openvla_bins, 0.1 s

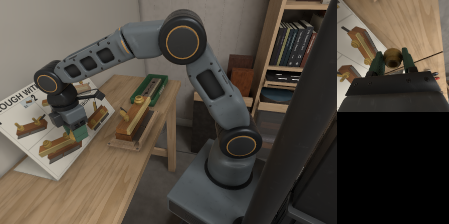R -285 64 617, 3 81 58, 78 35 -52, 43. Base. Camera 580, -2 -81 -59

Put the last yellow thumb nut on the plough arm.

139 119 139 127 98 106 80 128 128 128
